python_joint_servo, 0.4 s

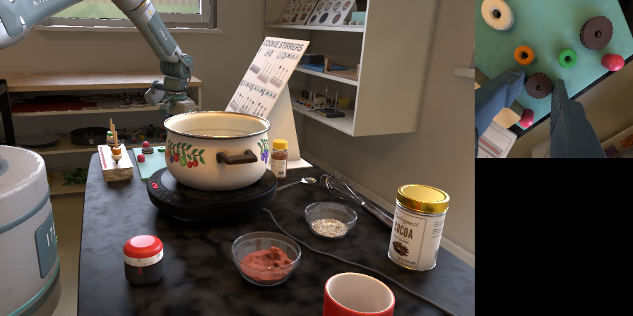R joints -48 60 72 7 46 7, 473 520 23, -5 7 -100, -58 81 9, 43. Torso joints 146. Base. Camera 284 -710 397, 29 90 -32, 95 -30 2
arm.servo_j([-0.835, 1.053, 1.263, 0.122, 0.806, 0.126])
arm.gripper.move(0.043)
torso.move(0.146)
base.move(0.000, 0.000, 0.000)

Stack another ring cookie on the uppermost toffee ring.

arm.servo_j([-0.830, 1.051, 1.272, 0.130, 0.795, 0.114])
arm.gripper.move(0.031)
